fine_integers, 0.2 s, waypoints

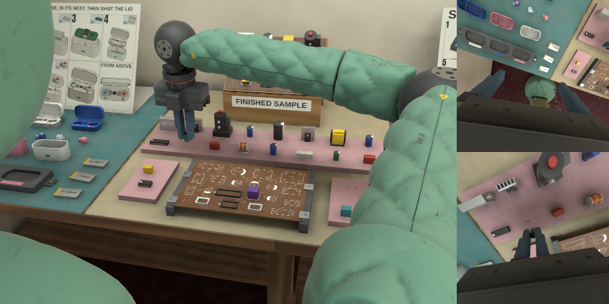R 797 6 877, 0 0 -100, -26 -97 0, 11. L 680 294 1086, 0 0 -100, 0 -100 0, 110. Camera -57 -213 1350, 85 12 -52, 12 -99 -4
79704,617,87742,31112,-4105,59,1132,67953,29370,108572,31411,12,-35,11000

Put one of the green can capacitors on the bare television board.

76102,-1005,88714,30169,-8701,5,0,67935,29339,108590,31422,15,-17,11000
